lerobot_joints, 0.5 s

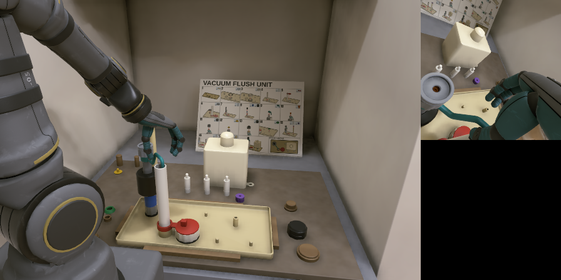R joints 29 -11 34 135 -40 40 87, 395 -42 232, 0 0 -100, 61 -79 0, 43, tips 12 11 104, 18 67 105, 3 67 106. Torso joints 573. Base. Camera -222 -237 541, 91 12 -40, 13 -99 0
{"j1.pos": 28.8, "j2.pos": -10.6, "j3.pos": 34.1, "j4.pos": 135.3, "j5.pos": -40.3, "j6.pos": 40.4, "j7.pos": 86.8, "grip.pos": 53, "thumb_x.pos": 12.1, "thumb_y.pos": 11.4, "thumb_z.pos": 104.2, "index_x.pos": 17.7, "index_y.pos": 66.6, "index_z.pos": 105.2, "middle_x.pos": 3.4, "middle_y.pos": 67.0, "middle_z.pos": 105.6, "t1.pos": 572.8, "forward.pos": 0.0, "left.pos": 0.0, "turn_left.pos": 0.0}

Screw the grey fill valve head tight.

{"j1.pos": 25.5, "j2.pos": 2.7, "j3.pos": 41.8, "j4.pos": 125.6, "j5.pos": -49.9, "j6.pos": 49.6, "j7.pos": 101.3, "grip.pos": 53, "thumb_x.pos": 12.1, "thumb_y.pos": 11.1, "thumb_z.pos": 104.2, "index_x.pos": 17.7, "index_y.pos": 66.8, "index_z.pos": 105.2, "middle_x.pos": 3.4, "middle_y.pos": 67.1, "middle_z.pos": 105.6, "t1.pos": 572.8, "forward.pos": 0.0, "left.pos": 0.0, "turn_left.pos": 0.0}
